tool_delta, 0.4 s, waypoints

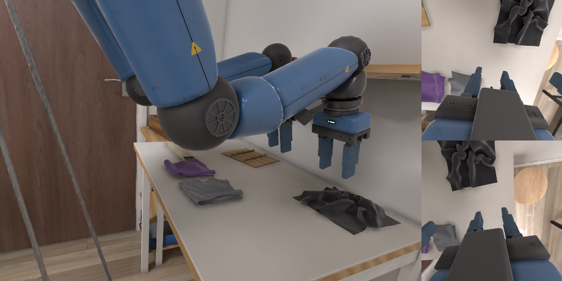R 285 164 495, 20 97 12, 47 1 -88, 44. L 203 164 647, 22 97 9, 37 0 -93, 44. Base. Camera 336, 2 25 97, 100 -8 0

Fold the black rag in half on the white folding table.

R485509596500500507500 L487505595499501494500 B500500500
